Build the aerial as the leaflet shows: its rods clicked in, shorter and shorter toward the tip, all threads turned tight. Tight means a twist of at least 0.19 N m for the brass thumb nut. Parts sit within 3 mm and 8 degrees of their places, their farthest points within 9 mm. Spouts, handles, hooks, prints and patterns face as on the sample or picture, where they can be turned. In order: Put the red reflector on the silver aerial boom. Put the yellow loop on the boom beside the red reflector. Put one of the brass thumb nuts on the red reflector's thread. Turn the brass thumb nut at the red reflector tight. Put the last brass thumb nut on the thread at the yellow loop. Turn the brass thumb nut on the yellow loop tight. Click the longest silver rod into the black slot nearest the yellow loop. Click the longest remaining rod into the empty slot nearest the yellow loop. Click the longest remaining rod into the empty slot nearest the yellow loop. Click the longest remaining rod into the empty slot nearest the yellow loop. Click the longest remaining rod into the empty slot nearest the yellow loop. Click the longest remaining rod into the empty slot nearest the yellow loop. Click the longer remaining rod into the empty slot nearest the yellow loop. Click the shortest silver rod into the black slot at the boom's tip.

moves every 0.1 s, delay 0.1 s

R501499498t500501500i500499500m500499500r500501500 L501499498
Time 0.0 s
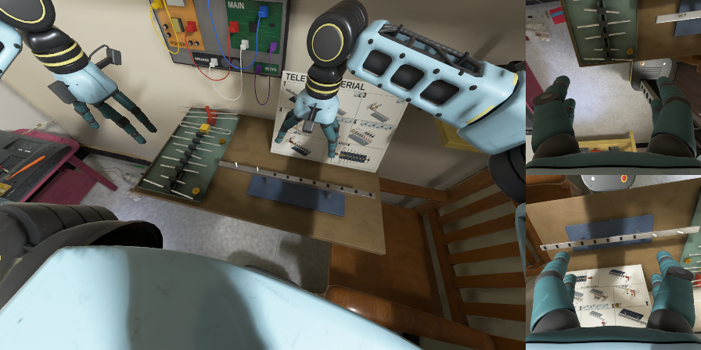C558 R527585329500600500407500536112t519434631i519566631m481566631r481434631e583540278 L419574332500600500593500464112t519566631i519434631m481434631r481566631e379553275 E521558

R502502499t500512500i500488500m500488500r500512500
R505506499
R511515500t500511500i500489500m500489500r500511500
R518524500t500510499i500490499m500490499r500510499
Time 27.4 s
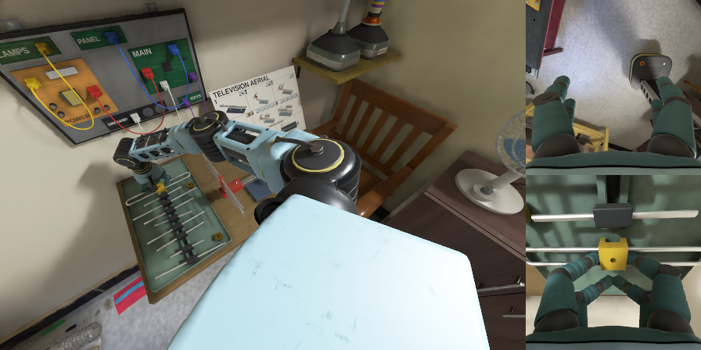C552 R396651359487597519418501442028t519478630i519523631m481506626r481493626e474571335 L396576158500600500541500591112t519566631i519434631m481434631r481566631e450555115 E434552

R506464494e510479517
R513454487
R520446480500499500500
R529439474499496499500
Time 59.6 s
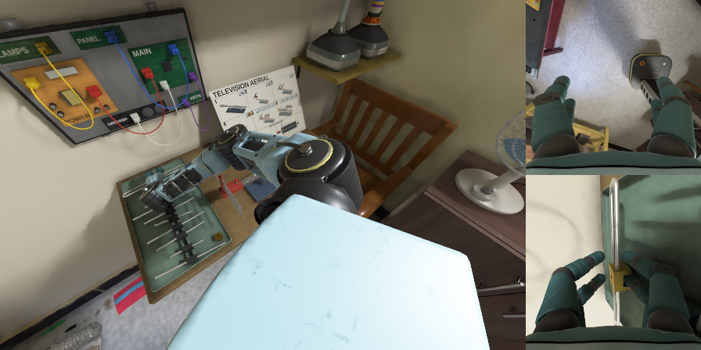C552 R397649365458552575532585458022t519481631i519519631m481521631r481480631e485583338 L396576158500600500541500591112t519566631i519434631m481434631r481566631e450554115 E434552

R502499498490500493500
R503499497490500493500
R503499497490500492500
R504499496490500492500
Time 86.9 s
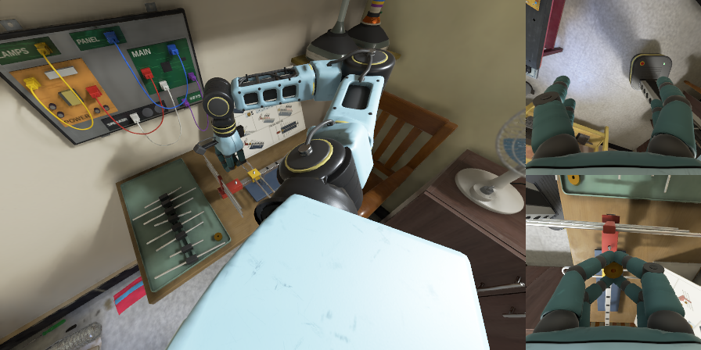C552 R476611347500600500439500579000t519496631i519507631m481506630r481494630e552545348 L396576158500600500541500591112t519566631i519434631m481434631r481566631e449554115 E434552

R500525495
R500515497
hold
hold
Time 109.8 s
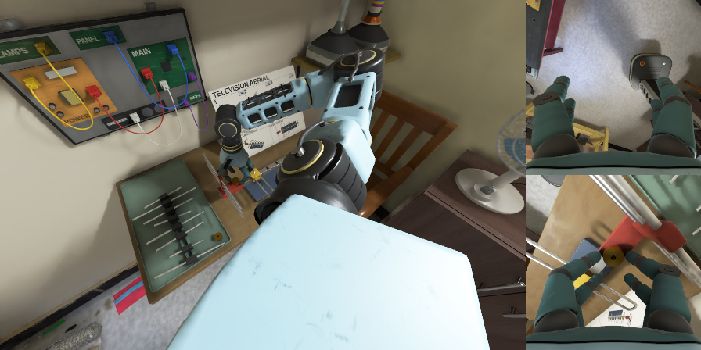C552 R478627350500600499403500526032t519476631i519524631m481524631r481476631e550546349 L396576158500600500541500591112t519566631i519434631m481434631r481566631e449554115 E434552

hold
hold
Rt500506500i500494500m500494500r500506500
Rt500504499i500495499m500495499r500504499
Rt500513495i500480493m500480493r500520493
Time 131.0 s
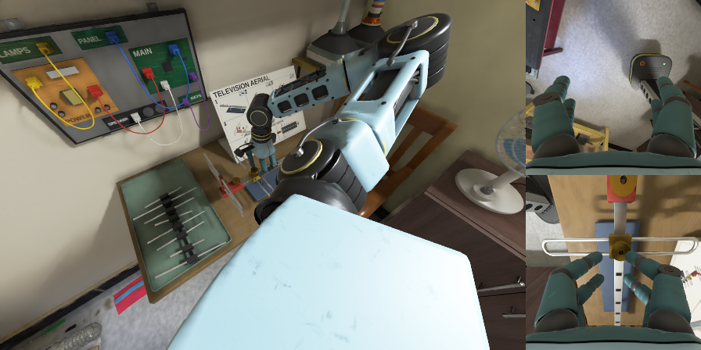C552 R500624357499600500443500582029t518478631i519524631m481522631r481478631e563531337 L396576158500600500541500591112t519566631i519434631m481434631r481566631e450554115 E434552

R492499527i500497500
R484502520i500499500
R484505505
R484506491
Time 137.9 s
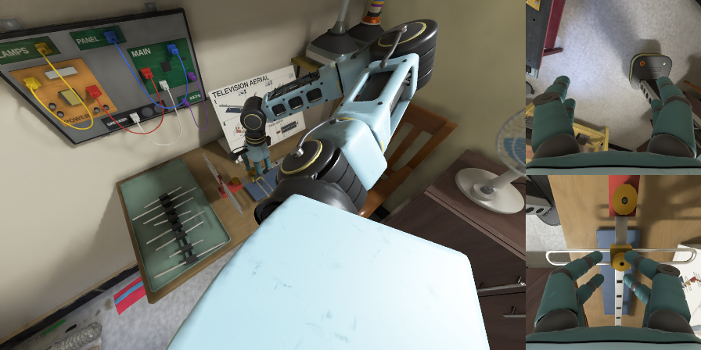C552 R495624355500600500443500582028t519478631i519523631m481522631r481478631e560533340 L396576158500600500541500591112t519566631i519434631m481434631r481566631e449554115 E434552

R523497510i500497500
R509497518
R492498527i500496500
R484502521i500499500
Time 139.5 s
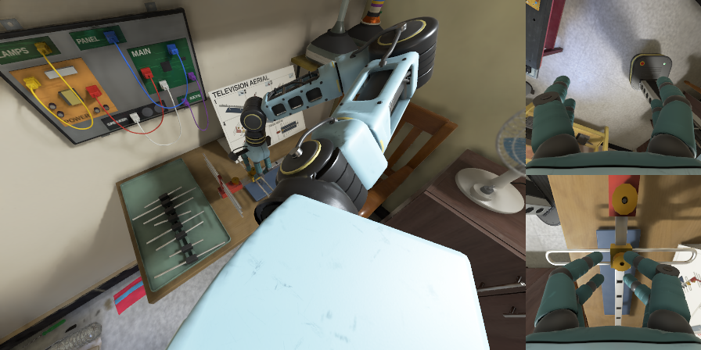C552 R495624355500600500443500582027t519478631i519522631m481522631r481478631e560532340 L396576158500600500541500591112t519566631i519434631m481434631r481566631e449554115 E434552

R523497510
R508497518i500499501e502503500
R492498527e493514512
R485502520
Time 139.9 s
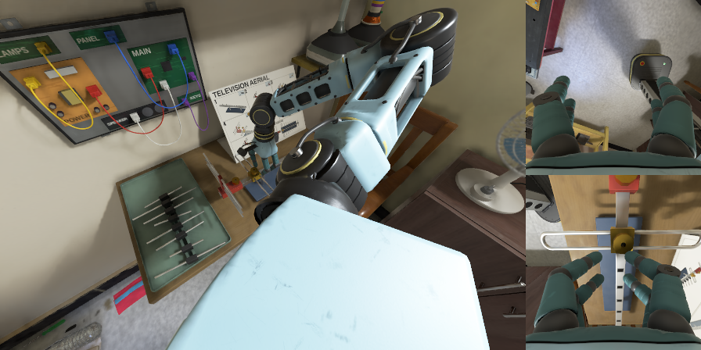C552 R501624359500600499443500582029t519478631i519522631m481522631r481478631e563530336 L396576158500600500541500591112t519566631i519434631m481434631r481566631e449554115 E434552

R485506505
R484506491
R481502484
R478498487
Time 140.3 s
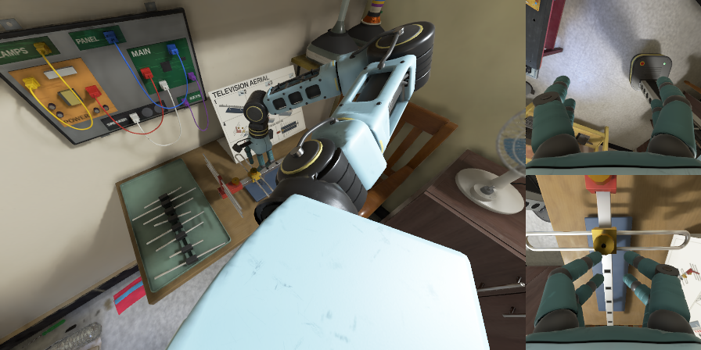C552 R497625362501600499443501582028t518477631i519522631m481522631r481478631e560534340 L396576158500600500541500591112t519566631i519434631m481434631r481566631e449554114 E434552

R479496490t501503500
R493496483
R510498474t501503500
R517501480t500501500
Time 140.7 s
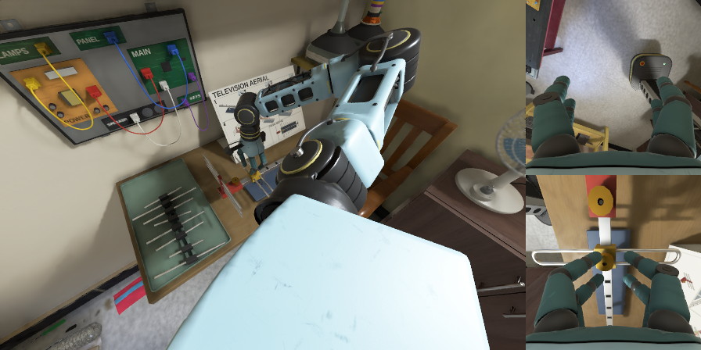C552 R491624358500600499443501582028t519478631i519522631m481522631r481478631e558536342 L396576158500600500541500591112t519566631i519434631m481434631r481566631e450554115 E434552

R517505493
R517505508t500499500
R520504515
R524500513
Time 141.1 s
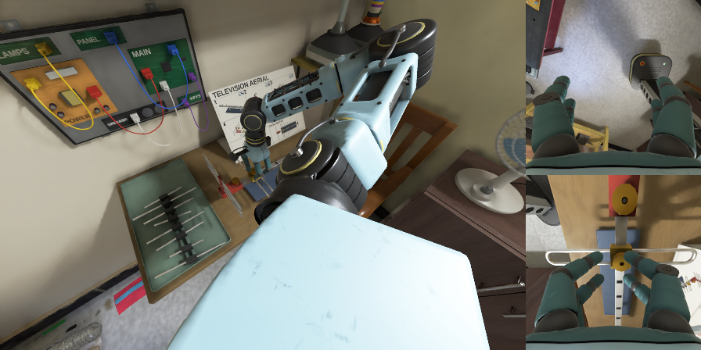C552 R495625355500600500442500582027t519479631i519522631m481522631r481478631e560533340 L396576158500600500541500591112t519566631i519434631m481434631r481566631e449554115 E434552

R523497510
R509497518
R492498527
R484502521
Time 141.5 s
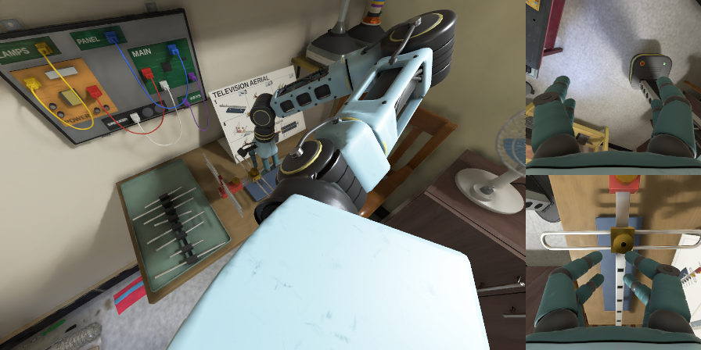C552 R501624359500600499443500582028t519478631i519523631m481522631r481478631e563530336 L396576158500600500541500591112t519566631i519434631m481434631r481566631e449554115 E434552

R485506506
R487506493
R489503488
R493498487
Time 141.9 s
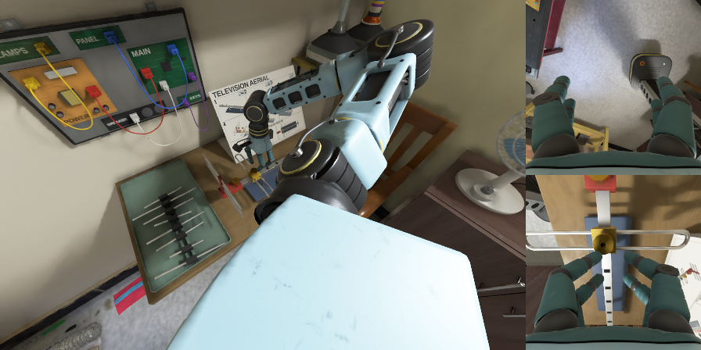C552 R497625363501600499443501582028t518478631i519522631m481522631r481478631e560533340 L396576158500600500541500591112t519566631i519434631m481434631r481566631e449554114 E434552

R496496489
R499496492
Rt500501501
Rt500501500
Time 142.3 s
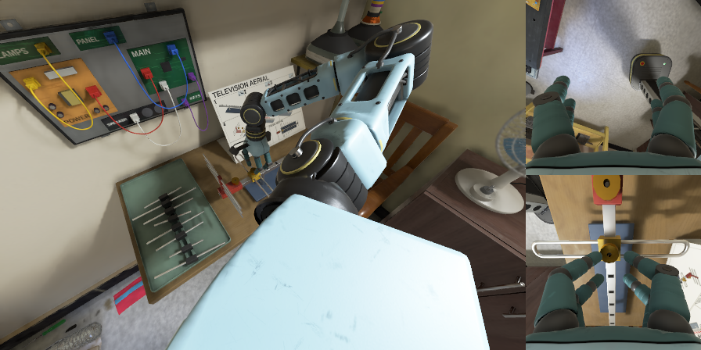C552 R495624359500600499443501582028t519478631i519522631m481522631r481478631e559533340 L396576158500600500541500591112t519566631i519434631m481434631r481566631e449554115 E434552

hold
R501499500
hold
R500499500500499500500t500497500i500502500m500502500r500498500
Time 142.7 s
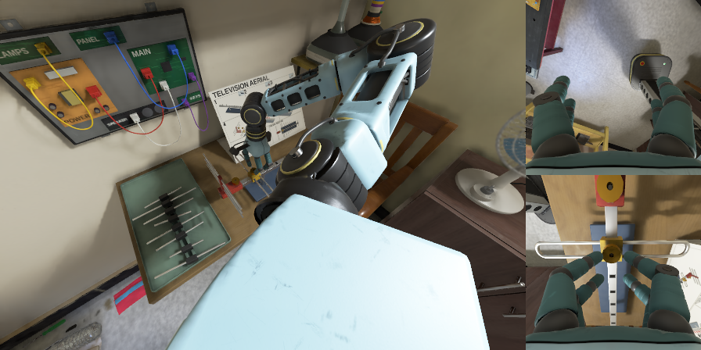C552 R495624359500600499443501582027t519479631i519522631m481522631r481478631e560533340 L396576158500600500541500591112t519566631i519434631m481434631r481566631e449554115 E434552

R500500500500495500500
R500500500500489500500
R499501501500479500500
R499502502500470500500e500505502
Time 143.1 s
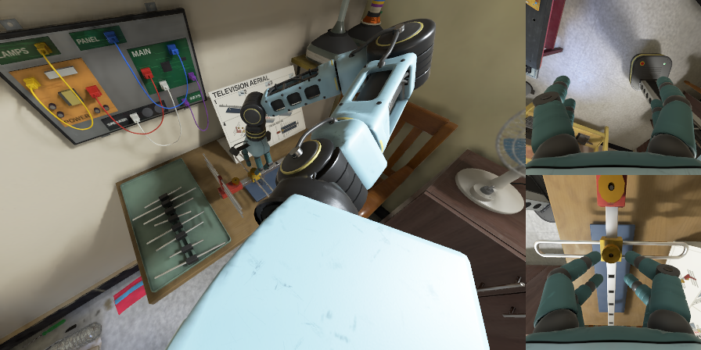C552 R495624359500600499439501579031t519476631i519523631m481524631r481476631e560533340 L396576158500600500541500591112t519566631i519434631m481434631r481566631e449554115 E434552

R498503503500464500500
R497503503500461500500
R497503502500463500500
R498503502500467500500
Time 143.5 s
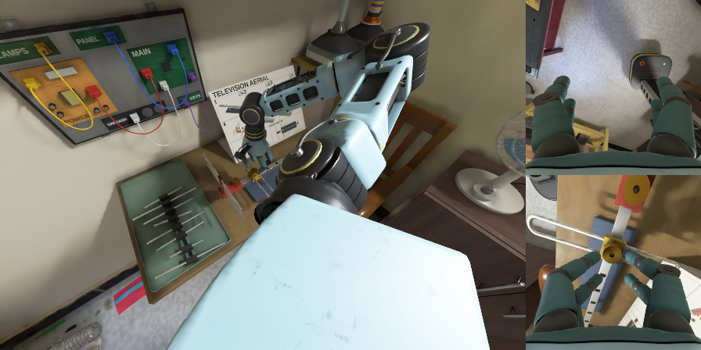C552 R494625360501600499416501554032t519476631i519524631m481524631r481476631e559535341 L396576158500600500541500591112t519566631i519434631m481434631r481566631e449554115 E434552

R499506501500477501500
R500508501
R501507500
hold
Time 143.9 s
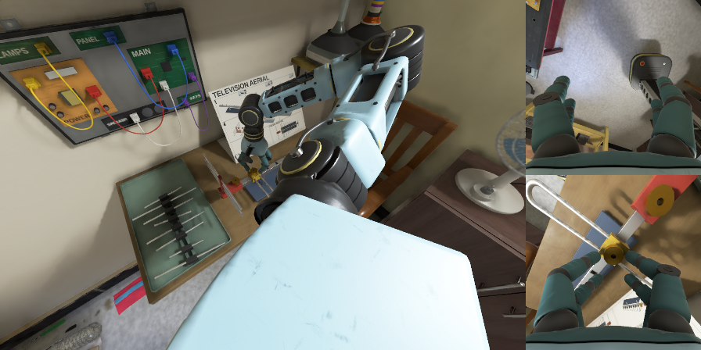C552 R494626360500600499404500527032t519476631i519524631m481524631r481476631e558536342 L396576158500600500541500591112t519566631i519434631m481434631r481566631e449554115 E434552

hold
hold
hold
Rt500511500i500489500m500489500r500511500
Rt500507498i500488496m500488497r500511497
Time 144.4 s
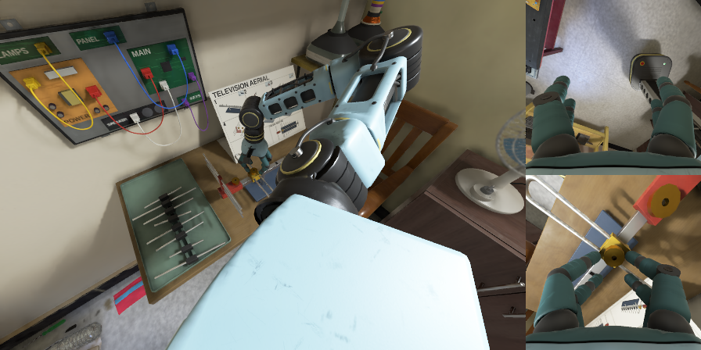C552 R494628360500600499403500526031t519476631i519523631m481524631r481476631e558536342 L396576158500600500541500591112t519566631i519434631m481434631r481566631e449554115 E434552

Rt500503500i500496500m500496500r500503500
Ri500500499m500496500r500504500
Rt500499501
Rm500497501r500503501
Rt500508498i500487496m500491497r500509497
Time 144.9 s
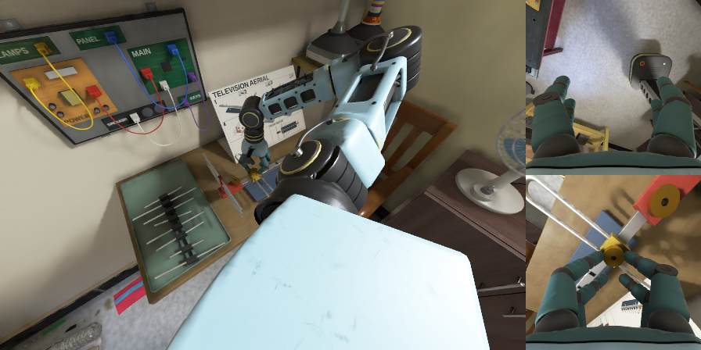C552 R494628360500600499403500526025t519480631i519521631m481515631r481485630e558536342 L396576158500600500541500591112t519566631i519434631m481434631r481566631e449554115 E434552

Rt500520491i500469486m500475486r500525486
Rt500529484i500457472m500463472r500537473
Rt500529483i500456469m500468474r500532474
Rt500529484i500455469m500469476r500531476
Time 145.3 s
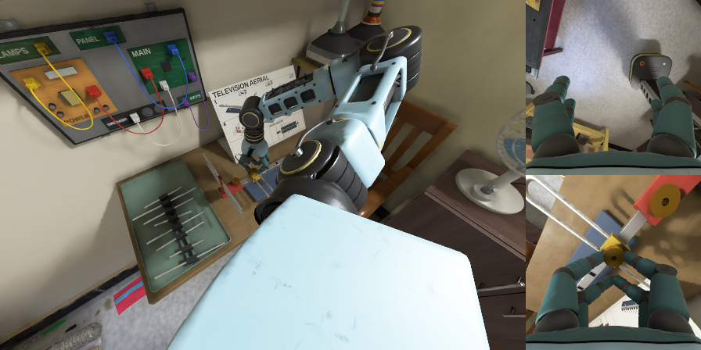C552 R494628360500600499403500526019t519483630i519519631m481505627r481495627e558536342 L396576158500600500541500591112t519566631i519434631m481434631r481566631e449554115 E434552

hold
R501499499500504499500
R502499499500512499500
R503499499500519500500
R504499498500523500500
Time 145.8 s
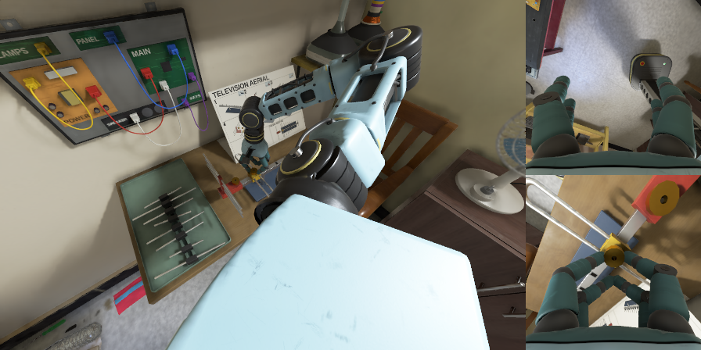C552 R494628360500600499405501532019t519483630i519519631m481505627r481495627e558536342 L396576158500600500541500591112t519566631i519434631m481434631r481566631e449554115 E434552

R504499498500525500500
R504499498500525500500
R504499498500525500500
R504499497500525500500
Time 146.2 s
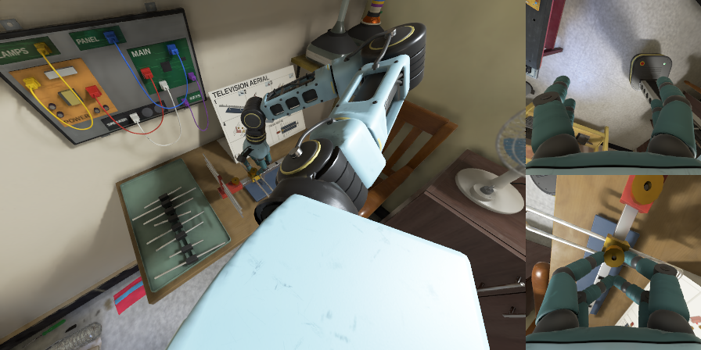C552 R495628360500600500417500556019t519483630i519519631m481505627r481495627e558535341 L396576158500600500541500591112t519566631i519434631m481434631r481566631e449554115 E434552

R503499497500526500500
R503499497500526500500
R503499497500526500500
R503499497500525500500e503501498
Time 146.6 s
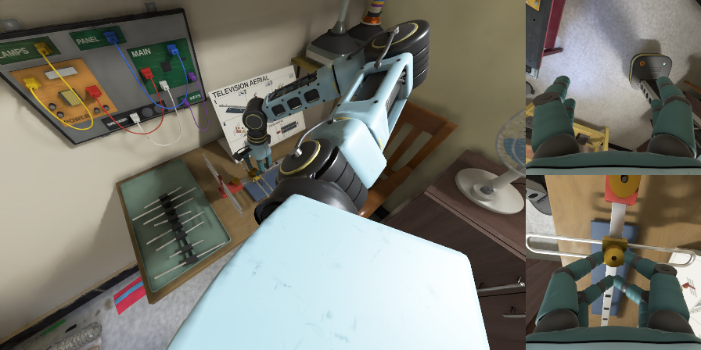C552 R496628359500600500436500576019t519483630i519519631m481505627r481495627e559534341 L396576158500600500541500591112t519566631i519434631m481434631r481566631e449554115 E434552

R503499497499525500500
R502499497499525500500
R502499497500526500500
R502499496500526500500
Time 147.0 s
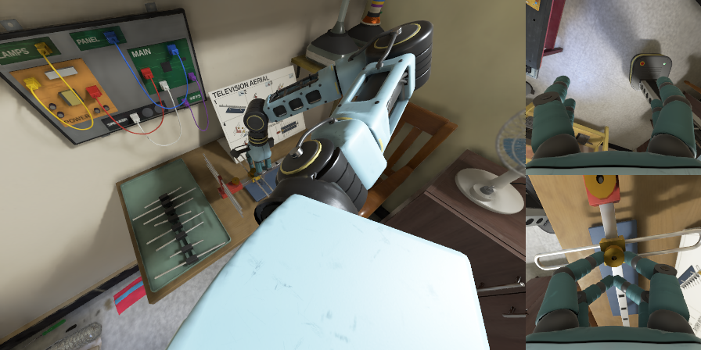C552 R497628358500600499459501591019t519483630i519519631m481505627r481495627e560534340 L396576158500600500541500591112t519566631i519434631m481434631r481566631e449554115 E434552

R502499496500526500500
R502499496500525500500
R501499496500525500500
R501499496500525500500
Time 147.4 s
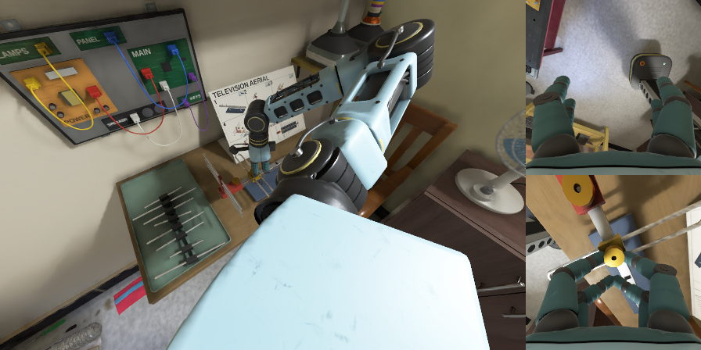C552 R497628356500600500485500599019t519483630i519519631m481505627r481495627e560533340 L396576158500600500541500591112t519566631i519434631m481434631r481566631e449554115 E434552

R501499497500526500500
R501499497500526500500
R500499497500526501500
R500499496500525501500
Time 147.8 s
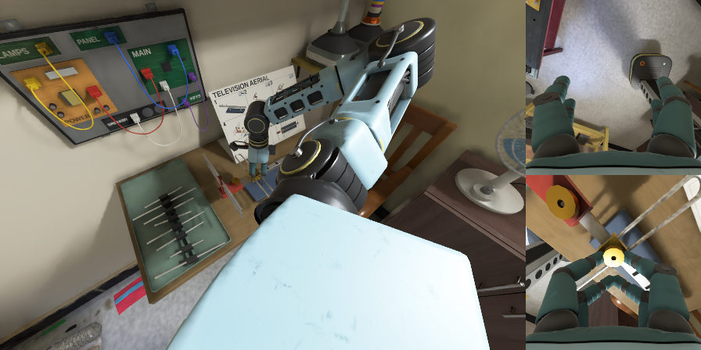C552 R497628355500600500513500599019t519483630i519518631m481505627r481495627e560533340 L396576158500600500541500591112t519566631i519434631m481434631r481566631e449554115 E434552

R500499496499525501500
R500499497499525500500
R499499497500526500500
R499499497500526500500
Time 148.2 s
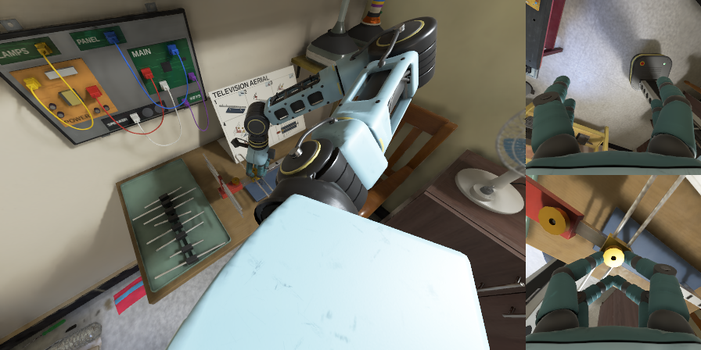C552 R497628354500600500539500592019t519483630i519518631m481505627r481495627e560533339 L396576158500600500541500591112t519566631i519434631m481434631r481566631e449554115 E434552

R499499497500523500500e501503500
R500499498500518500500i500455468
R500499499500514501500
R500499499500511501500
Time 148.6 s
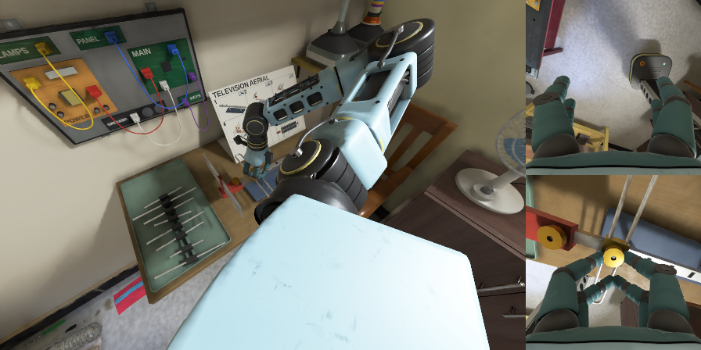C552 R496628353500600500560500580019t519483630i519518631m481505627r481495627e560533340 L396576158500600500541500591112t519566631i519434631m481434631r481566631e449554115 E434552

R500499499500509500500
R501499499500509500500
R501499499500508500500
R501499499500509500500
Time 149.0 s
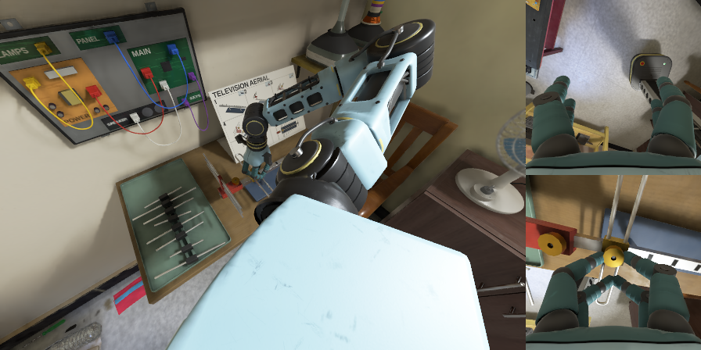C552 R496628353500600500567500574019t518483630i519518631m481505627r481495627e560533340 L396576158500600500541500591112t519566631i519434631m481434631r481566631e449554115 E434552

R500499499500509500500
R500499499500509500500
R501499500500509501500
R501499499500509501500
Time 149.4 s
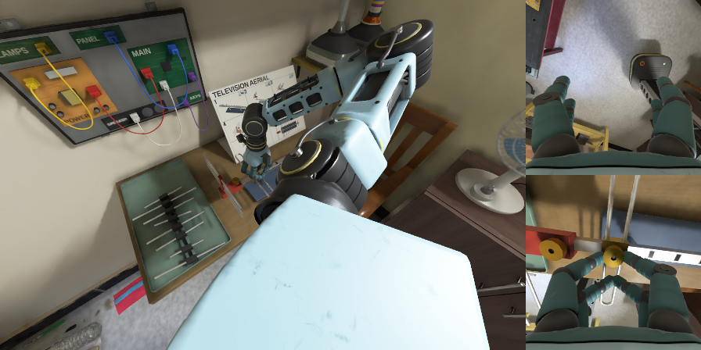C552 R495628352500600500574500567019t518483630i519518631m481505627r481495627e560533340 L396576158500600500541500591112t519566631i519434631m481434631r481566631e449554115 E434552

R500499499500512501500
R499499499500516500500
R499499499500517500500
R500499499
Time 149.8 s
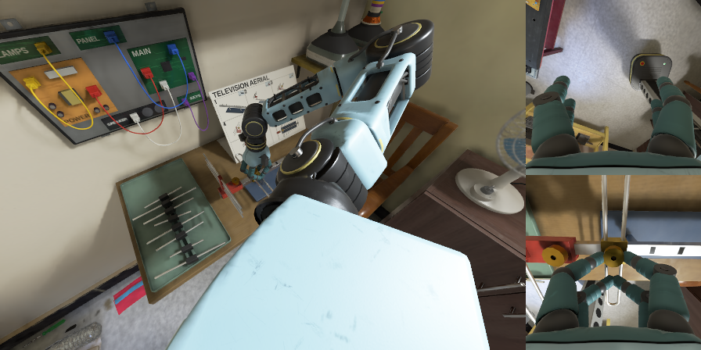C552 R495628352500600500582500557019t518483630i519518631m481505627r481495627e560533340 L396576158500600500541500591112t519566631i519434631m481434631r481566631e449554115 E434552

hold
hold
R501500500500499500500
hold
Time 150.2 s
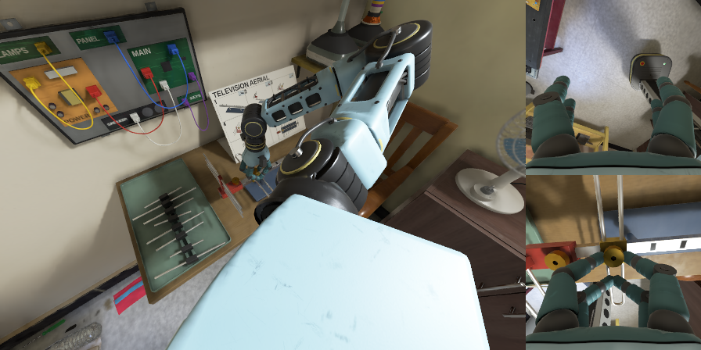C552 R495628352500600500586500551019t518483630i519518631m481505627r481495627e560534340 L396576158500600500541500591112t519566631i519434631m481434631r481566631e449554115 E434552

hold
hold
hold
R501499500500508500500
R501498500500514501500t501528485i499455467
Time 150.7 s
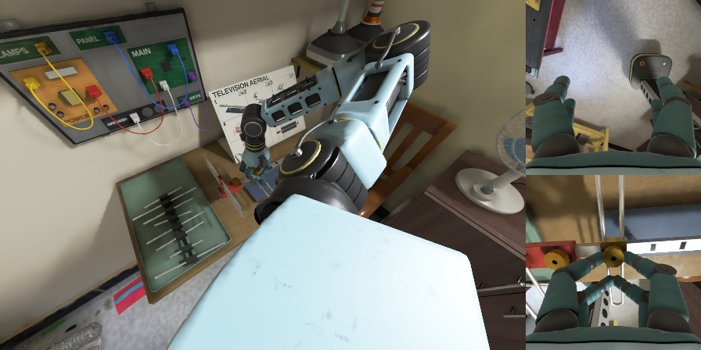C552 R495628352500600500585500553019t518483630i519518631m481505627r481495627e559534340 L396576158500600500541500591112t519566631i519434631m481434631r481566631e449554115 E434552

R501498500500514501500
hold
hold
hold
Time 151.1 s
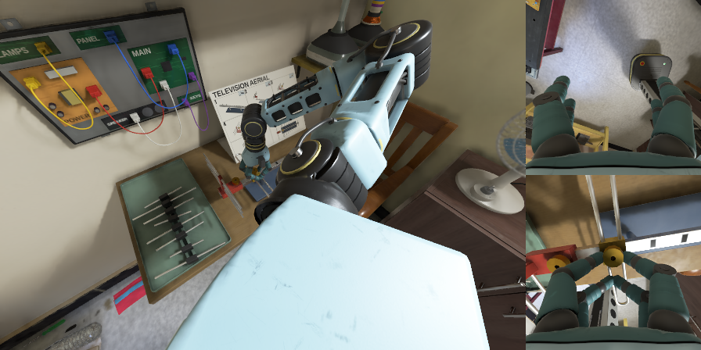C552 R494628352500600500591500543019t518482630i519518631m481505627r481495627e560534340 L396576158500600500541500591112t519566631i519434631m481434631r481566631e450554115 E434552

hold
R502499500500501500500
Rt501523490i499464478m500475483r500524483
Rt500508498i500486495m500491496r500509496
Rt500499500i500501500m500501500r500499500
Rt500497500i500503500m500503500r500497500
R501499500t500496500i500505500m500505500r500495500
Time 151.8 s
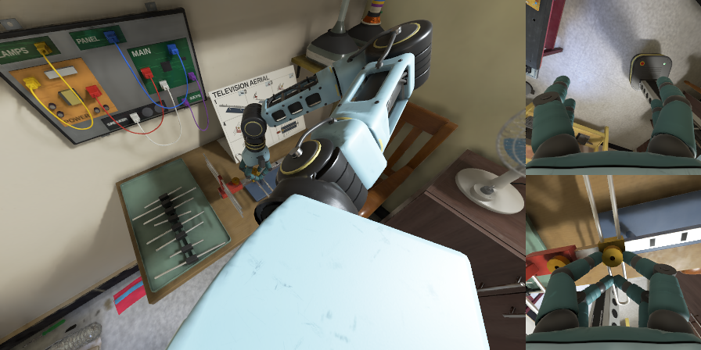C552 R495627352500600500591500541023t518479631i519519631m481507628r481494627e560534340 L396576158500600500541500591112t519566631i519434631m481434631r481566631e449554115 E434552

Rt501492500i500509500m500514502r500486502
Rt501492500i500506500m500515503r500484503
Rt501497500m500514503r500486503
Rt500501500m500509502r500491502
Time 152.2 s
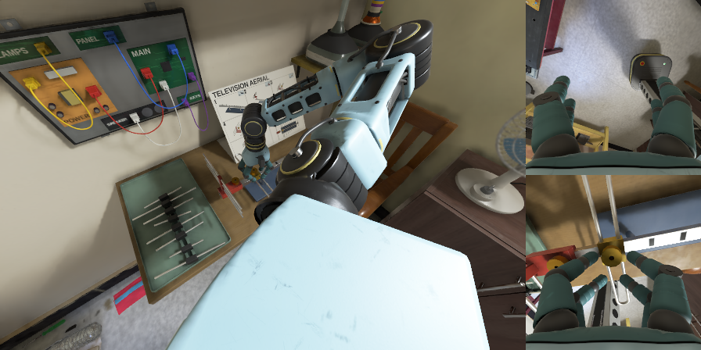C552 R494627352500600500591500541038t519471631i519526631m481519629r481481629e560534340 L396576158500600500541500591112t519566631i519434631m481434631r481566631e449554115 E434552

hold
Rr500497501
Rm500502500
hold
R501499500
hold
R501498500
R501497500
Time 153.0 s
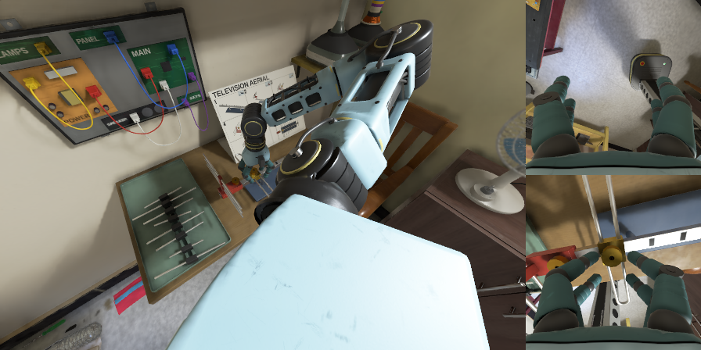C552 R494627352500600500591500541037t519473631i519526631m481526631r481474631e560534340 L396576158500600500541500591112t519566631i519434631m481434631r481566631e449554115 E434552

R501492499
R501488499
R501483500
R500481500
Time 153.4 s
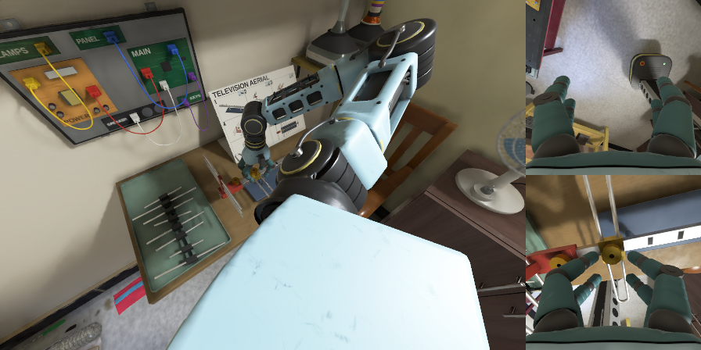C552 R495625352499600500591500541037t519473631i519526631m481526631r481474631e560533339 L396576158500600500541500591112t519566631i519434631m481434631r481566631e449554115 E434552

R500483500
R500488500
R501493500
hold
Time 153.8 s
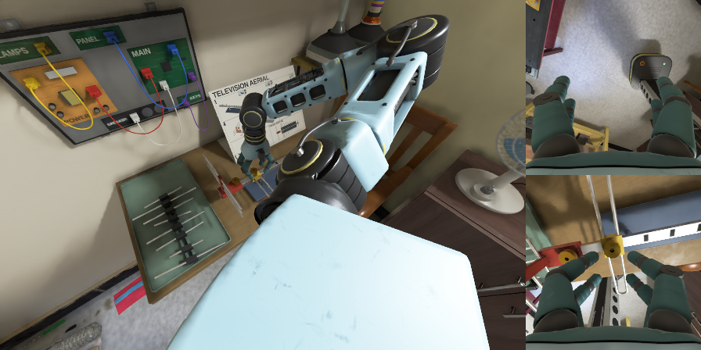C552 R494620352499600500591500541037t519473631i519526631m481526631r481474631e562531338 L396576158500600500541500591112t519566631i519434631m481434631r481566631e449554115 E434552

hold
hold
hold
R501494499t500497500i500504500m500504500r500496500
R500487499
